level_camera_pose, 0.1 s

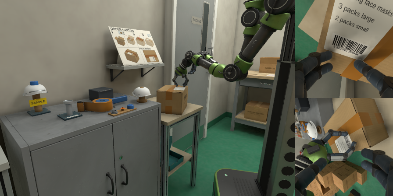R 331 140 1446, -53 67 -52, 48 75 47, 60, tips 0 -39 145, 12 38 146, -12 38 146. L 256 251 1375, 6 94 34, -100 5 3, 36, tips 0 26 145, 12 -28 146, -12 -27 146. Base. Camera 436, 0 25 97, 100 1 0
R583535612447567448548575547060t500500500i500500500m500500500 L564563594506594534400505503036t500500500i500500500m500500500 B500500500

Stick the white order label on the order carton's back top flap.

L564562594507594534400506503008t500484495i500514497m500514497
